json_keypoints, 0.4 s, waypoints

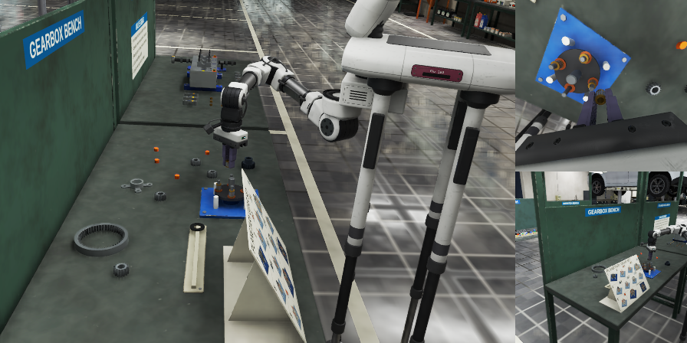R 561 187 124, 1 0 -100, 91 -42 1, 17. Base. Camera 88 1651 786, 23 -89 -41, -96 -28 7
{"arm": {"points": [560.7, 186.7, 243.6, 544.8, 194.2, 123.5, 578.0, 178.9, 123.7]}, "base": [0.0, 0.0, 0.000]}

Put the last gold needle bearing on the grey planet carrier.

{"arm": {"points": [491.7, 223.5, 237.3, 477.6, 230.3, 117.3, 506.1, 217.1, 117.3]}, "base": [-0.1, 0.1, 0.000]}
